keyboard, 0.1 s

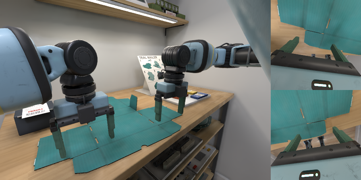R 128 212 429, -3 100 -2, 84 4 54, 109. L -121 212 276, 3 100 3, 85 -4 53, 109. Base. Camera 1086, 0 26 96, 100 1 0

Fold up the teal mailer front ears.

R> a2 f11 j1 L> f12 s1 i1 l1
